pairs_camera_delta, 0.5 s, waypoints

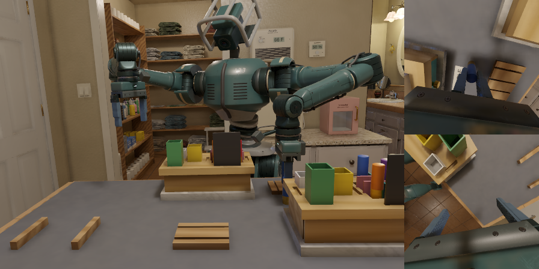R -225 -47 951, 5 98 18, -46 18 -87, 110. L 234 130 823, 4 98 19, 7 -19 98, 21. Base. Camera 365, -4 -98 -18

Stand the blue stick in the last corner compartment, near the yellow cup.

R: position x=+0 y=+0 z=+0 | L: position x=-85 y=-175 z=+42 rotation rx=-0.1 ry=+0.0 rz=+0.1 grip=-20 | base forward=+0 left=+0 turn_left=+0.0
